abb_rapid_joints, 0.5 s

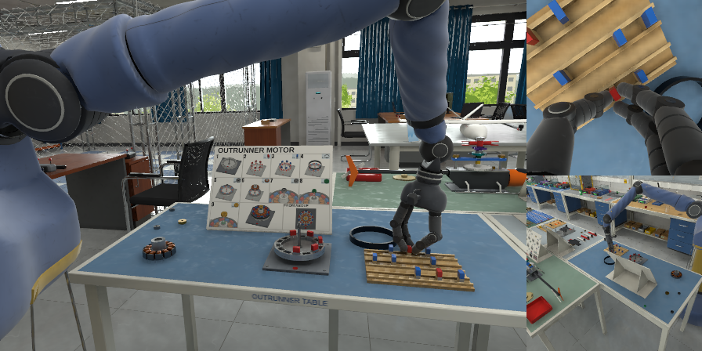R joints 12 108 -48 86 -55 28 39, 400 -935 31, 2 16 -99, 72 68 12, 2, tips 0 -14 177, 15 13 179, -15 9 178. Torso joints 656. Base. Camera -493 -601 441, 97 6 -23, 6 -100 -4
MoveAbsJ [12.1,107.9,-48.2,86.0,-55.3,28.5,39.1], vmax, fine, tool0;
g_MoveTo 2.1;
Set_thumb [0.0,-13.5,177.1];
Set_index [15.2,13.1,178.7];
Set_middle [-15.2,9.1,178.0];
Set_torso [656.2];
Set_base [0.0,0.0,0.0];

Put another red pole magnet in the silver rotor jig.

MoveAbsJ [12.3,108.5,-48.1,86.4,-55.6,28.8,39.2], vmax, fine, tool0;
g_MoveTo 0.0;
Set_thumb [0.0,-2.9,172.8];
Set_index [15.2,2.9,174.7];
Set_middle [-15.2,4.1,174.8];
Set_base [0.0,0.2,0.0];
